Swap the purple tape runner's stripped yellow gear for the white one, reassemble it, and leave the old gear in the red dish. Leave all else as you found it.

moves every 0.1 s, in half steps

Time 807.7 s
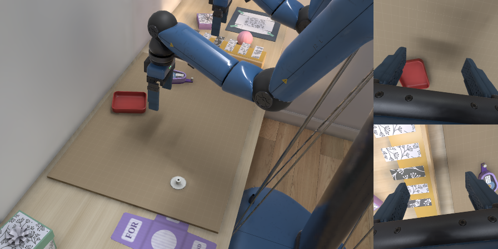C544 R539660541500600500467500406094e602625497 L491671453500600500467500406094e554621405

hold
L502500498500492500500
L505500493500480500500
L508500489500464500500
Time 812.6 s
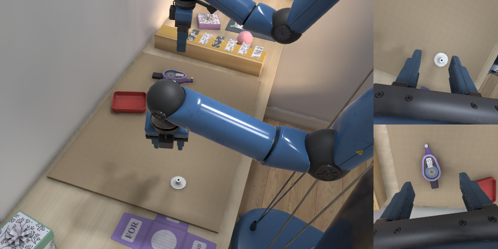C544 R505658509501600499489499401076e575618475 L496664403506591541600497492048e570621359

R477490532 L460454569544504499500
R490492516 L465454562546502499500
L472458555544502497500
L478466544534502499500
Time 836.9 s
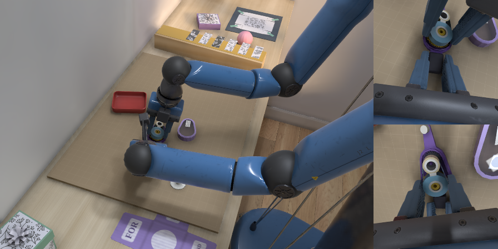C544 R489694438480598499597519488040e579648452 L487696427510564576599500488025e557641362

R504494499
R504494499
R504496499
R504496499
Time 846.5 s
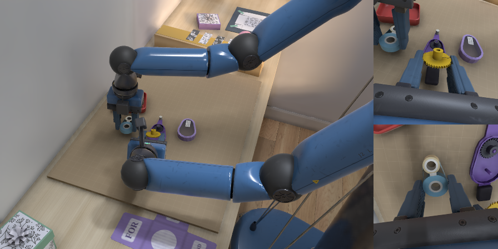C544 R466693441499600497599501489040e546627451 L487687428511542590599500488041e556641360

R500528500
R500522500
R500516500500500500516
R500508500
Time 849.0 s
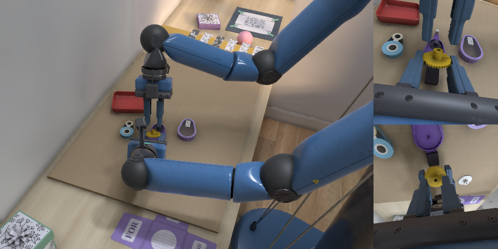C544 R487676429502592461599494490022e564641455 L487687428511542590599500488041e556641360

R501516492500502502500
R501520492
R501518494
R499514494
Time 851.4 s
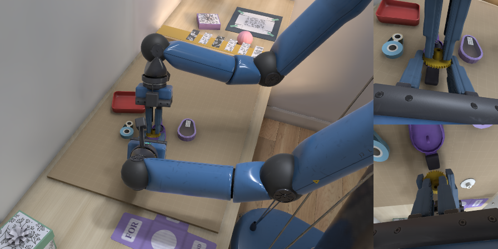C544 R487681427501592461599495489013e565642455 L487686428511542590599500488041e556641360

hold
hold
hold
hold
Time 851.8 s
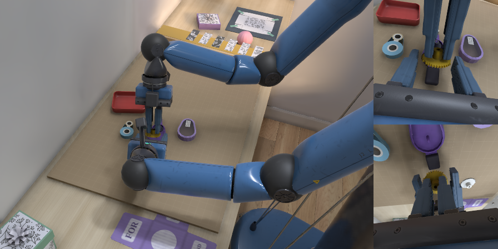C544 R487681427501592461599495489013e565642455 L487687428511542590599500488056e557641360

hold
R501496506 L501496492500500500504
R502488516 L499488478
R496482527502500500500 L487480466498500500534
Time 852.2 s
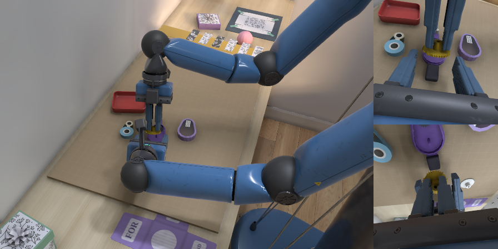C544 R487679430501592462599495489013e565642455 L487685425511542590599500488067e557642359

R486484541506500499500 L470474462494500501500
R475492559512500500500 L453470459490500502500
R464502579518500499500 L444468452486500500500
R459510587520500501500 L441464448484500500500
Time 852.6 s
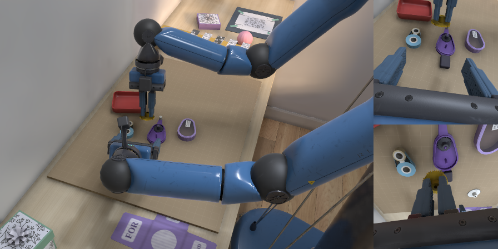C544 R481679444501596471599495489013e560638458 L476678415510550586599500488094e550637356

R459512589520500501500 L441462446482500503500
R461514589522500501500 L444464450482500503500
R461516589523500503500 L448468453482500503500
R463518587523502503500 L457472460486500502500
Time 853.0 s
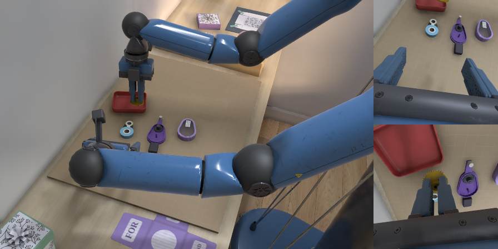C544 R472682464501599487599498488013e551631463 L464671404509561579599500488094e539628354

R466518578520502501500 L467478471488500502500
R471516563518500501500 L479488481492500501500
R479516546514500502500
R488512528510500500500
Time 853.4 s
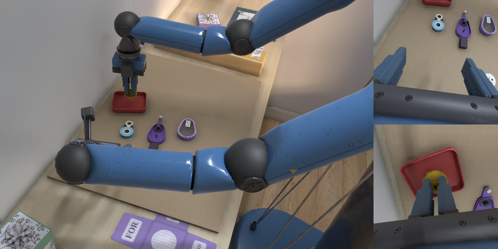C544 R466686477500600499599500488013e545625466 L460669401509564576599500488094e535624353

R496504513
hold
hold
L500498500
R499502494
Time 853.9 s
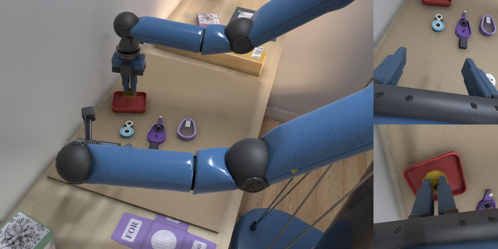C544 R466686478500600500599500488013e544624467 L460668401509564576599500488094e535624353

R498506486500500502500
R498512486
R500520490
R501526494
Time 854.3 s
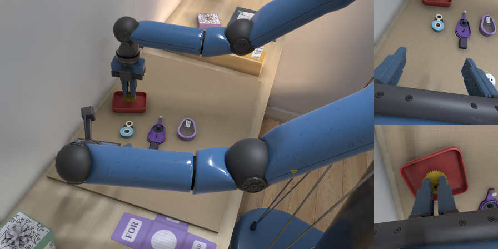C544 R465689475500600500599500488013e545624466 L460668401509564576599500488094e535624353

R500528498
R500524500
R500518500
R500512500500500500517
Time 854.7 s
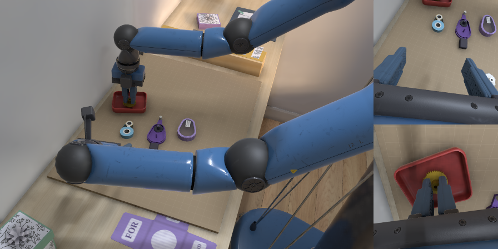C544 R465695475500600500599500488013e544623465 L460668401509564576599500488094e535624353

hold
hold
hold
hold
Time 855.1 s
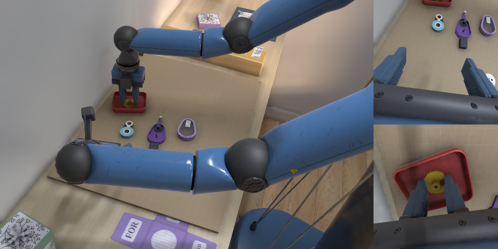C544 R465696475500600500599500488030e543623466 L460668401509564576599500488094e535624353

hold
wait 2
R502482500
R504466497
R513466478
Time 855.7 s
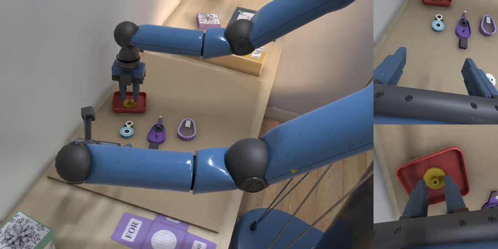C544 R466691474499600500599501488030e545624465 L460668401509564576599500488094e535624353

R523474456
R534484434
R542488419
R547492414
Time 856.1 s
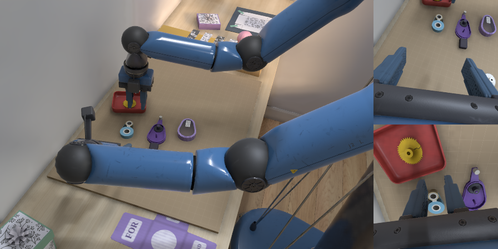C544 R474687459499600500599501488030e553633459 L460668401509564576599500488094e535624353

R547494414
R547496412
R545498412
R545498414
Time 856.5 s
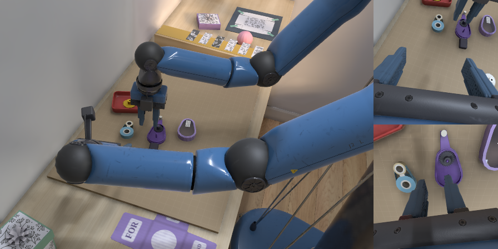C544 R484687439499600500599501488030e562639451 L460668401509564576599500488094e535624353

R547500414
R547500412
R545500412
R545502414
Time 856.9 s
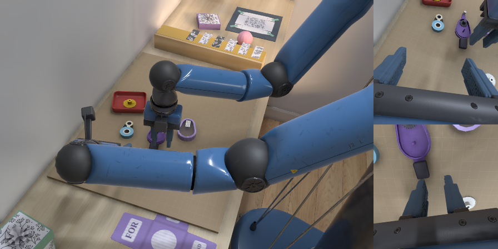C544 R493687422499600500599501488030e569643444 L460668401509564576599500488094e535624353

R546502416
R544504420
R538504429
R528506445
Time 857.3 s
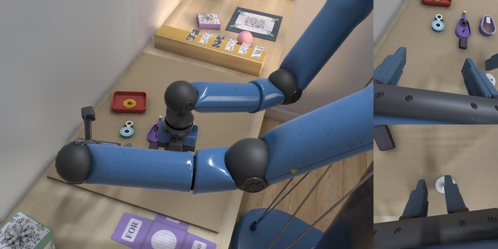C544 R503688404499600500599501488030e574644439 L460668401509564576599500488094e535624353

R520506460
R511504480
R503500495
hold
hold
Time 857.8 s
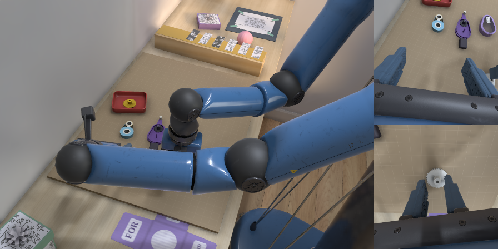C544 R506688399500600500599500488030e575644437 L460668401509564576599500488094e535624353

R501506492
R502514486
R500518488
R499518494
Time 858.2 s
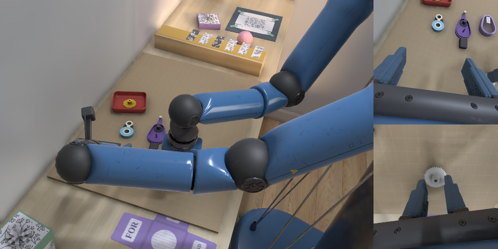C544 R506692397500600500599500488030e575644436 L460668401509564576599500488094e535624353

R500522498
R502524500
R502520500
R500514500
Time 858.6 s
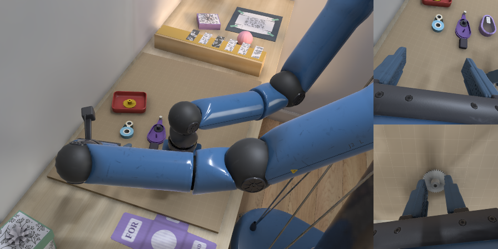C544 R506696396500600500599500488030e575644436 L460668401509564576599500488094e535624353

hold
hold
R500500502500500500479
hold
hold
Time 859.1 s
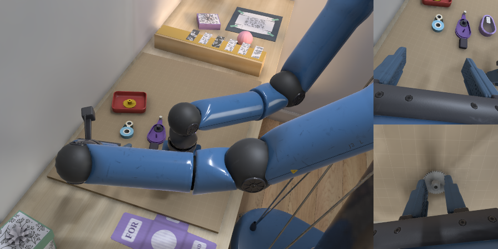C544 R506697397500600500599500488030e575644436 L460668401509564576599500488094e535624353

hold
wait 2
R502498500500500500495
R502498500500500500504
R500500498
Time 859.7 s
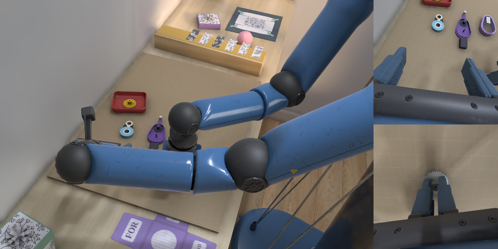C544 R506697397500600500599500488013e575644436 L460668401509564576599500488094e535624353

hold
hold
hold
hold
R500480502
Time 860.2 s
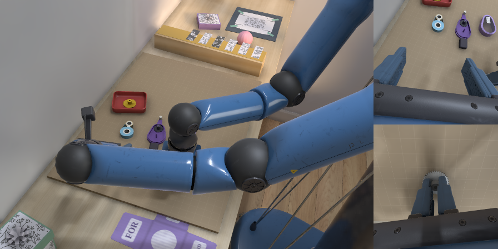C544 R506697396500600500599500488013e575644436 L460668401509564576599500488094e535624353

R499462504
R493460519
R486468539
R477478560
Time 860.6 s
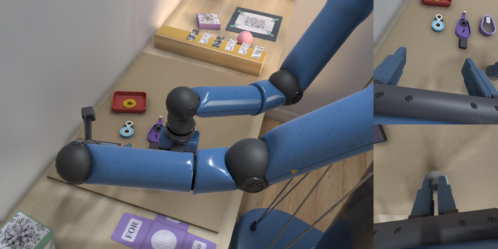C544 R503689403500600500599500488013e574644438 L460668400509564576599500488094e535624353

R469486576
R466492582
R469496584
R469500584
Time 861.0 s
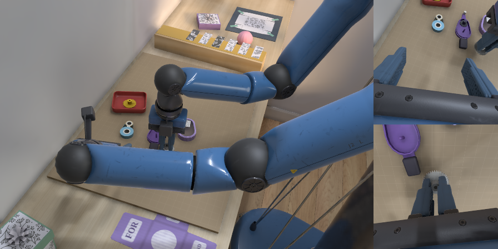C544 R496687421500600500599500488013e571644444 L460668401509564576599500488094e535624353

R468502580
R471504571
R475506561
R483510545
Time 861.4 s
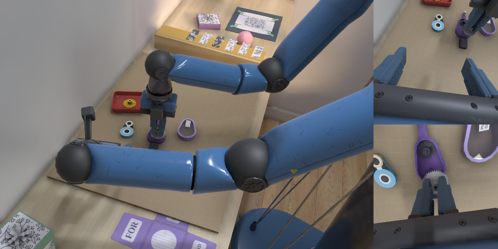C544 R490688435500600500599500488013e568643449 L460668401509564576599500488094e535624353

R490512528
R496508513
hold
hold
R502504498
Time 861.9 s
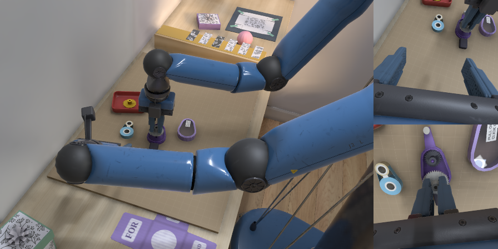C544 R489690439500600500599500488013e567642450 L460668401509564576599500488094e535624353

R502508500
R502508500
R502506500
R502506500
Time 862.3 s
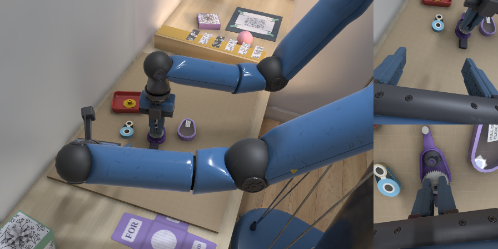C544 R489692438500600500599500488013e568643450 L460668401509564576599500488094e535624353

R500508500
hold
R500500500
hold
hold
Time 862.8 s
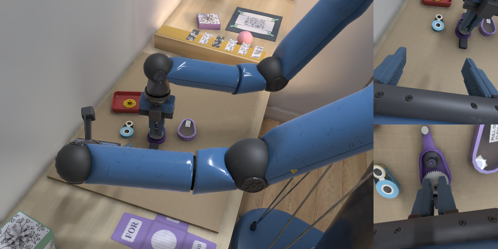C544 R489693438500600500599500488013e568643450 L460668401509564576599500488094e535624353

R500508500
R500516500
R502516500
R502510500500500500513
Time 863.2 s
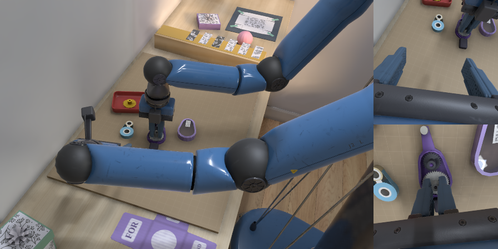C544 R489696438500600500599500488013e568643451 L460668401509564576599500488094e535624353

R500504500
hold
hold
hold
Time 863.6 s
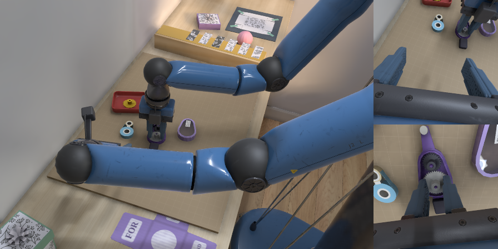C544 R489696438500600500599500488026e568643451 L460668401509564576599500488094e535624353

hold
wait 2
R502484500
R498468500500500500530
R486464502
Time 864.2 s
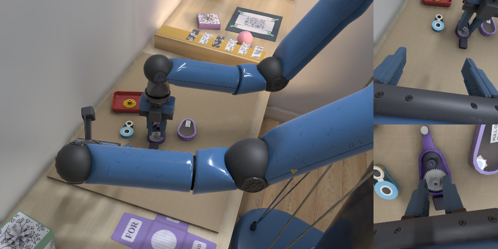C544 R489694438500600500599500488026e567643450 L460668401509564576599500488094e535624353

R471468507
R449474510
R433484512
R429492513
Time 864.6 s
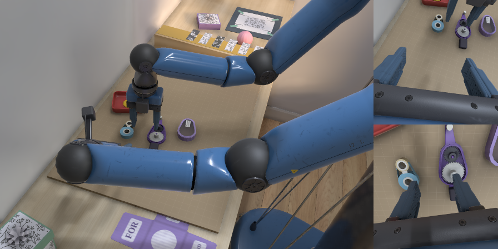C544 R478687440500600500599500488056e557636450 L460668401509564576599500488094e535624353

R437498512
R453504509
R469506507
R486504502
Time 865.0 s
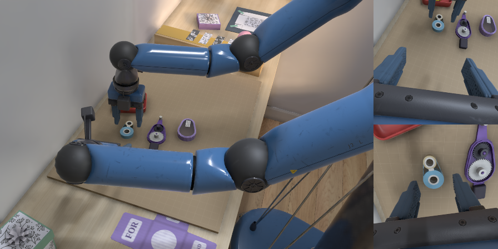C544 R467688443500600500599500488056e546627451 L460668401509564576599500488094e535624353

hold
hold
R499508494
R498518490
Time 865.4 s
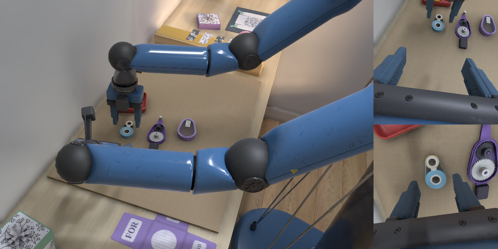C544 R467689442500600500599500488056e546626450 L460668401509564576599500488094e535624353

R499520492
R499520496
R500522498
R500524500
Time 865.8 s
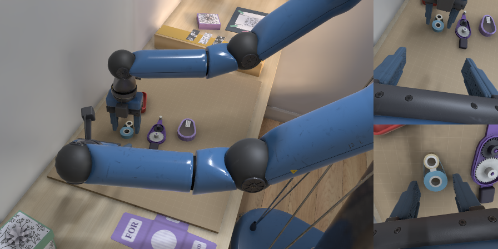C544 R466694441500600500599500488056e545625450 L460668401509564576599500488094e535624353

R500520502
R500514500
hold
hold
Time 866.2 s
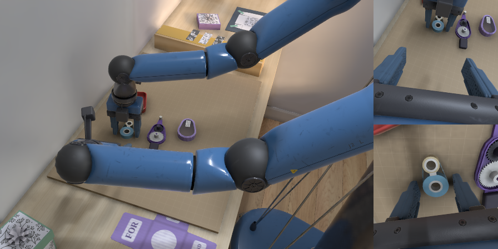C544 R466698441500600500599500488056e544624450 L460668401509564576599500488094e535624353

R500498500498500500482
hold
hold
hold
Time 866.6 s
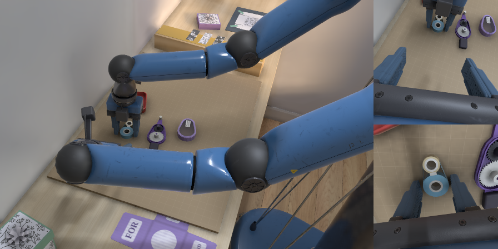C544 R466698441500600499599500488042e544624450 L460668401509564576599500488094e535624353

hold
hold
hold
R502500500500500500496
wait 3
R500480502
R504462501
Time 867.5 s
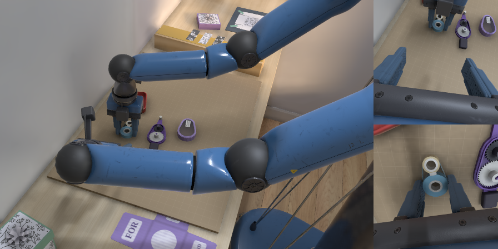C544 R466696441500600499599500488040e545625450 L460668401509564576599500488094e535624353

R516460498
R536466494
R558476493
R575488490
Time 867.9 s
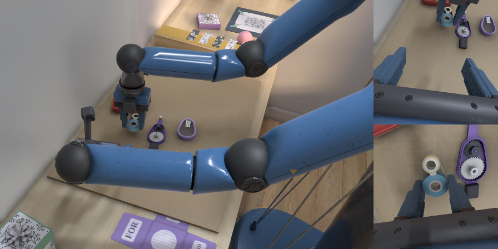C544 R474688440499600499599501488040e553633450 L460668401509564576599500488094e535624353

R573498491
R564506492
R543512493
R528516496
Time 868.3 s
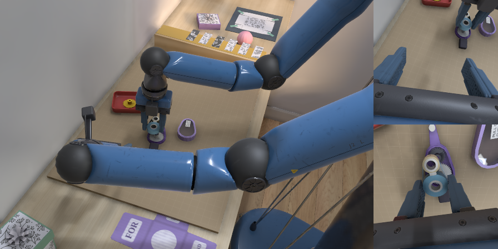C544 R487689438499600499599500488040e566642450 L460668401509564576599500488094e535624353

R512510498
hold
R500500500
hold
hold
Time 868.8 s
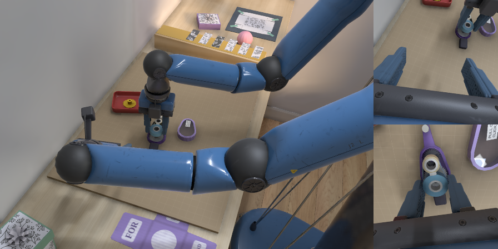C544 R489691438500600499599500488040e567642450 L460668401509564576599500488094e535624353

R500506502
R500510502
R502510500
R502506500
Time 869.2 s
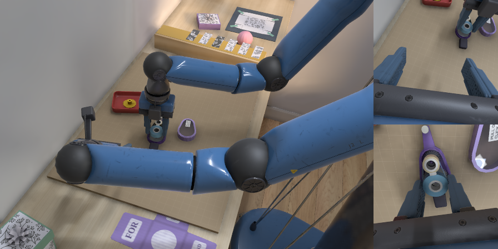C544 R489692438500600499599500488040e568643451 L460668401509564576599500488094e535624353

R500506500500500502500
R500508500
hold
hold
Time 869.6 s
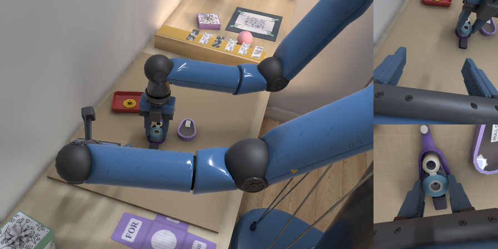C544 R489694438499600499599501488040e568643451 L460668401509564576599500488094e535624353

hold
R500504500
R500508500
R500508500
R500508500500500500512
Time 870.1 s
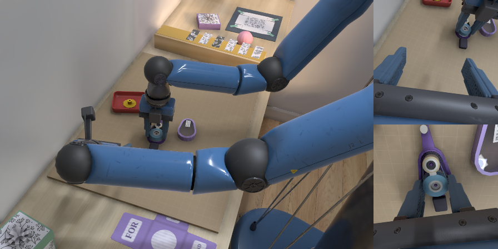C544 R489695438499600499599501488040e568643451 L460668401509564576599500488094e535624353

hold
hold
hold
hold
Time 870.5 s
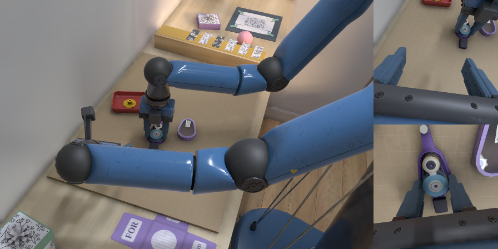C544 R489696438499600499599501488043e568643451 L460668401509564576599500488094e535624353

hold
hold
hold
R502484500
R504470501500500500524
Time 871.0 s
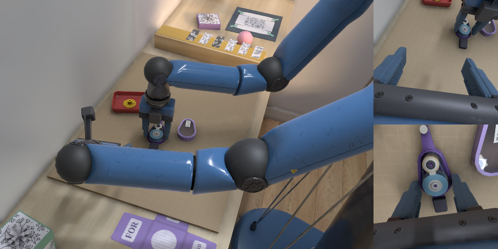C544 R489696438499600499599501488052e568643451 L460668401509564576599500488094e535624353

R515466504
R532468509
R555476516
R572484519
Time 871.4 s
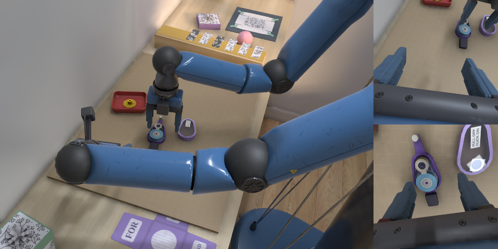C544 R494688440499600499599501488071e574646452 L460668401509564576599500488094e535624353

R572494519
R565500516
R551506512
R534508509 L500500500
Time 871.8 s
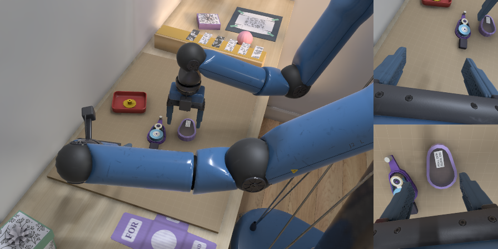C544 R510688444499600499599501488076e587651454 L460668401509564576599500488094e535624353

R517506505
hold
hold
hold
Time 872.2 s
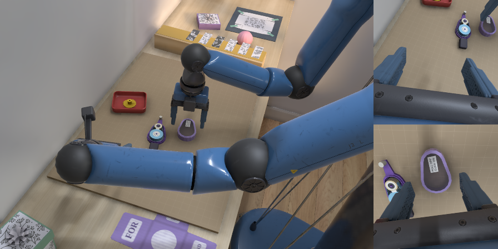C544 R512688445499600499599501488076e589651454 L460668401509564576599500488094e535624353

R499512494502500498500
R498522490
R499524492
R501522496
